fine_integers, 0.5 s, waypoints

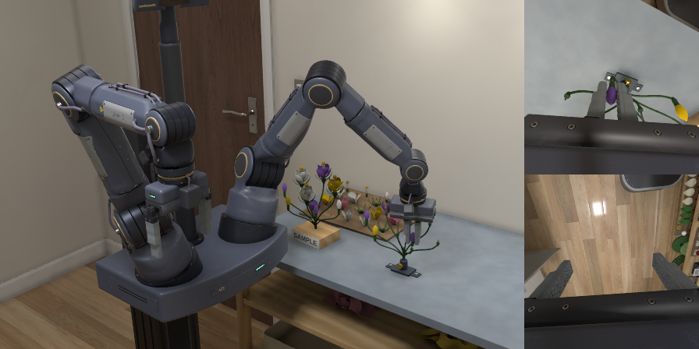R 358 -339 415, 0 0 -100, 0 100 0, 110. L 428 392 145, -4 14 -99, -95 -31 0, 13. Base. Camera 1238 -1063 973, -63 68 -36, 74 67 -4
35759,-33904,41492,-21,-31408,-44,11000,42754,39161,14456,-24713,17876,1750,1324,0,0,0

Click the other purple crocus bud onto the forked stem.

35885,-33792,41525,-22,-31409,-26,11000,42758,39031,14155,-24772,17926,1681,805,17,-16,-2
